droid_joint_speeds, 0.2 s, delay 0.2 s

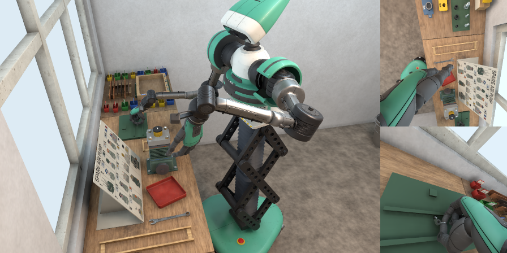R joints 2 19 16 88 1 -62 30, 450 -479 13, 0 1 -100, 74 -67 -1, 0, tips 18 38 105, 19 52 107, 6 43 72, -10 40 64, -21 40 57. L joints 95 71 -71 90 -69 91 -49, 501 302 450, 32 -85 -41, 8 -41 91, 10, tips 69 -88 87, 29 -109 120, 5 -116 127, -18 -110 121, -41 -93 104. Torso joints 381. Base. Camera 769 1110 1057, -32 -77 -56, -91 40 -4

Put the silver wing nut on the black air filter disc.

[-0.01, 0.01, 0.02, 0.12, 0.02, -0.12, -0.01, 1.00, 0.000, 0.000, 0.000, 0.000, 0.000, 0.000, 0.000, 0.000, -0.009, 0.000, 0.000, -0.008, -0.005, 0.000, -0.005, 0.00, 0.00, 0.00, 0.00, 0.00, 0.00, 0.00, 0.90, 0.000, 0.000, 0.000, 0.000, 0.000, 0.000, 0.000, 0.000, 0.000, 0.000, 0.000, 0.000, 0.000, 0.000, 0.000, 0.000, 0.000, 0.000, 0.00]
